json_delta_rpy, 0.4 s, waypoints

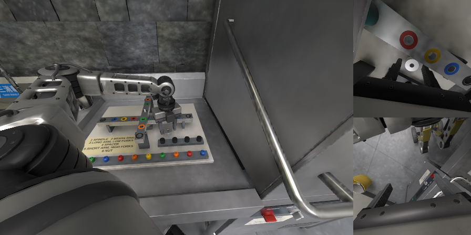R 210 -280 297, 0 0 -100, 0 100 0, 110. L 382 339 40, 0 0 -100, 90 -43 0, 53. Base. Head 40 38. Camera 106 56 418, 60 51 -62, 64 -77 0

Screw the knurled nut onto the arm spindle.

{"left": {"position": {"x": 0.4, "y": 0.0, "z": -8.5}, "rotation": {"roll": 0.0, "pitch": -0.1, "yaw": 0.0}}, "head": {"pan": -0.1, "tilt": 0.0}}
